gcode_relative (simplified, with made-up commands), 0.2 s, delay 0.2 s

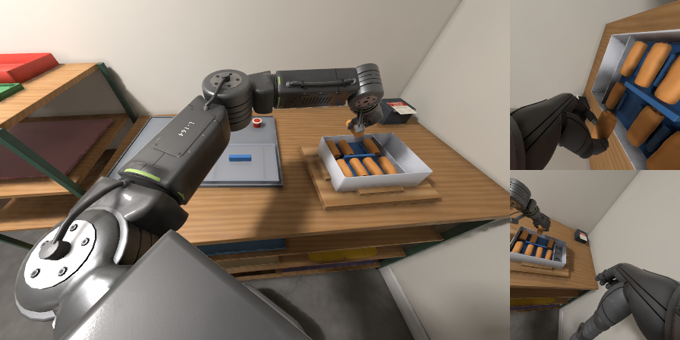R 399 -317 389, 0 0 -100, 100 0 0, 81, tips 13 -10 103, 18 89 104, 3 90 105, -11 90 102, -24 88 86. L 689 21 144, 40 31 -87, -61 79 0, 14, tips 13 -21 104, 13 -56 105, 5 -38 53, -9 -35 47, -18 -35 43. Base. Head 33 48. Camera 119 42 462, 56 36 -75, 54 -84 0

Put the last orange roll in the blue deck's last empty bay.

T1 G91 G1 X0.0 Y0.3 Z0.1
T2 G91 G1 X-0.8 Y-1.9 Z-4.4 A0.0 B0.0 C0.0 S0.0
